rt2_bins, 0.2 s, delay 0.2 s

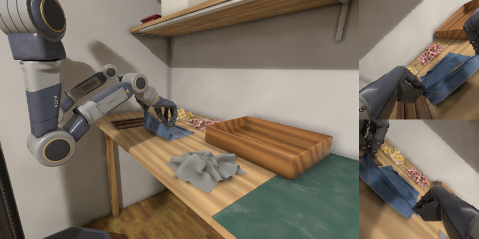R 483 -103 838, 21 4 -98, 96 17 21, 0, tips 12 47 123, 21 47 125, 1 50 127, -13 47 122, -28 49 109. L 491 107 867, 20 -4 -98, -96 16 -21, 0, tips 14 -44 123, 23 -49 125, 6 -50 127, -12 -47 122, -28 -49 109. Base. Camera 74 -766 1070, 56 78 -27, 81 -58 1

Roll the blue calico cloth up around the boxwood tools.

0 130 128 128 128 128 128 255 128 128 128 128 128 128 128 128 128 128 128 128 128 128 128 129 128 127 128 128 128 255 128 128 128 128 128 128 128 128 128 128 128 128 128 128 128 128 128 128
